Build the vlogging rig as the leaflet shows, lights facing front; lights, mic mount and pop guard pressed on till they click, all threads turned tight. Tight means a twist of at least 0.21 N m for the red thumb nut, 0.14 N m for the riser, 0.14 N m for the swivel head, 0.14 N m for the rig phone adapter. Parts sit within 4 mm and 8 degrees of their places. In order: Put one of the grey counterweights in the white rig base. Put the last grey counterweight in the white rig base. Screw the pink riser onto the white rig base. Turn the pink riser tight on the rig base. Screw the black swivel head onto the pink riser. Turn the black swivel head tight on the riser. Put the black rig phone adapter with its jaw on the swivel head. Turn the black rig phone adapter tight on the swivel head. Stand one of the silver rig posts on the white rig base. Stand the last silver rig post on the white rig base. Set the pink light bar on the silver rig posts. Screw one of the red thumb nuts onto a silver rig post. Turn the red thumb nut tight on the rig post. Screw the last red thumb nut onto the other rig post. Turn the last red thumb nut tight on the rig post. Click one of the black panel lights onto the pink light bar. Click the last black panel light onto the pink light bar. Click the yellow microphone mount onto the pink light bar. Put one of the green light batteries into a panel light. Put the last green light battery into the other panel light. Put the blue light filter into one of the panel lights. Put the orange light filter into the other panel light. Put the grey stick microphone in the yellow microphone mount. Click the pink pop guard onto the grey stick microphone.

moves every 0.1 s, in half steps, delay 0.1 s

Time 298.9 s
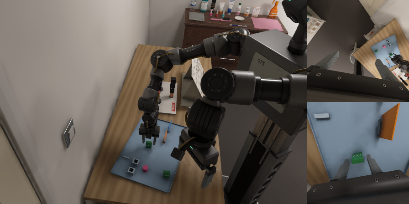C541 R508784482500600500598500482052e521673526 L536658354500600500455500589110e599582352

hold
hold
hold
hold
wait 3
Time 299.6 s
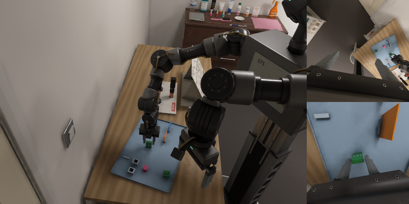C541 R508784482500600500598500482035e521673526 L536658354500600500455500589110e599582352

hold
hold
R499476504500504500500
R495452516502512501500
R485430548500530500500
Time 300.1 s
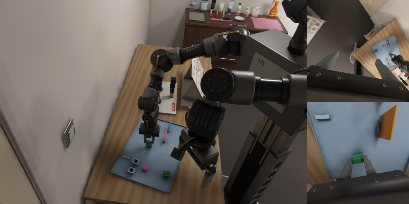C541 R508781482500600500598500481033e521672526 L536658354500600500455500589110e599582352

R477426583501544498500e502446585
R471426610501546498500e511442603
R470432619500542500500e518442603
R475440622500536500500
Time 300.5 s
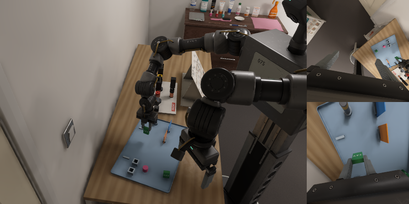C541 R503767499500600500589500455033e521662541 L536658354500600500455500589110e599582352

R479442623500532500500
R485444624500530500500
R491446626501530498500
R495446628500530500500
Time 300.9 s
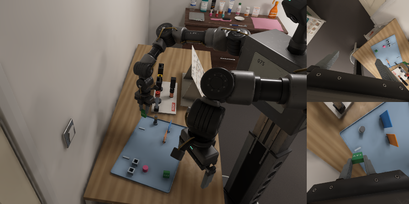C541 R500756523500600500577500437033e528653561 L536658354500600500455500589110e599582353

R499448629500528500500
R506452629500528500500
R511450629500528500500
R518452629500528500500
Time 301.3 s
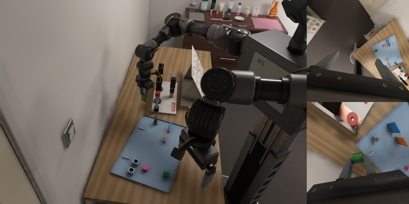C541 R500746548500600500563500423033e539646578 L536658355500600500455500589110e599582352

R522452627500528500500
R531454628501528498500
R536456627501530498500
R542458626500530500500
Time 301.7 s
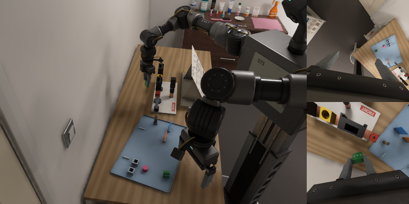C541 R504737573500600500547500412033e553640590 L536658355500600500455500589110e599582352

R546460623502530501500
R553462623502532501500e570482536
R557464621500536500500e567488532
R562470617500540500500e566492524
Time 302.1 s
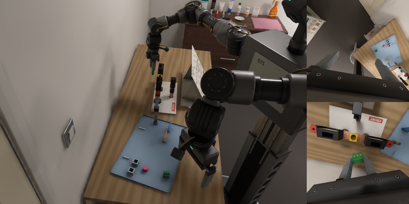C541 R513729598500600500527500404033e567635598 L536658355500600500455500589110e599582352

R562478610501544498500
R551492586501546498500
R535506559500542500500
R521516533502526501500
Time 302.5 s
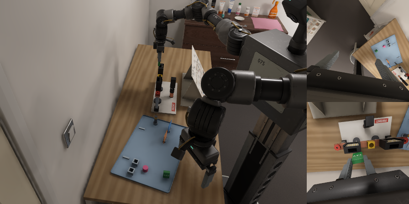C541 R524726617500600500498500400033e578633603 L536658355500600500455500589110e599582352

R512516518502512501500
R504512508
R503508502
hold
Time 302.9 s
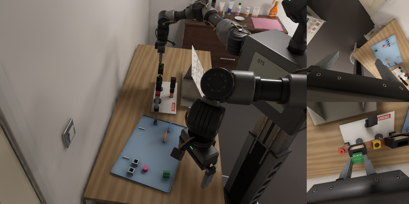C541 R526729621500600500489500401033e579633603 L536658355500600500455500589110e599582352

hold
R500500500
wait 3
R501500498
R501502498
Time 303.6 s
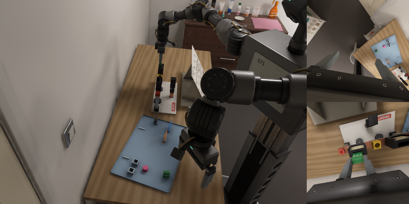C541 R526729621500600500489500401033e579634603 L536658355500600500455500589110e599582352

R501506498
R500510500
R500512500
R500512500
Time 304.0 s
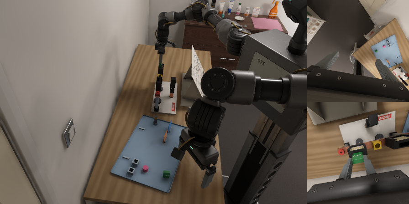C541 R527731621500600500489500401033e579634603 L536658355500600500455500589110e599582352

R501512498
R501512498
R501510498
R500510500
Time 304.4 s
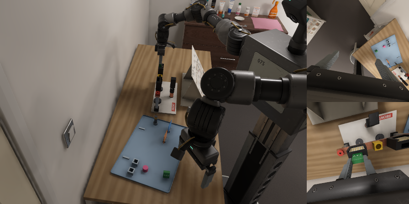C541 R527734621500600500489500401033e578634603 L536658355500600500455500589110e599582352

R500512500
R500512500
R500512500
R500510500
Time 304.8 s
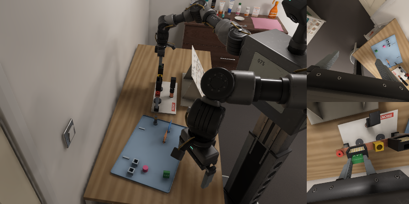C541 R527736621500600500489500401033e577635602 L536658355500600500455500589110e599582352

R500512500
R503512499
R501512498
R500512500
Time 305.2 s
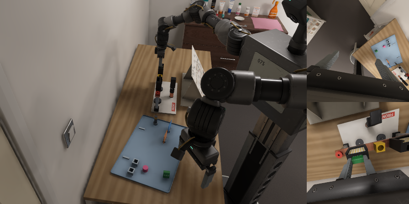C541 R527738621500600500489500401033e576635602 L536658355500600500455500589110e599582352

R500508500500500500513
R500504500
hold
hold
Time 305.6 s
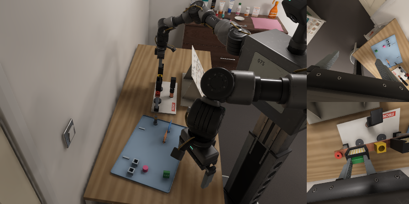C541 R527740621500600500489500401041e575636602 L536658355500600500455500589110e599582352

hold
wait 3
R499474497
R502452487500494500500
R502444449500474500500
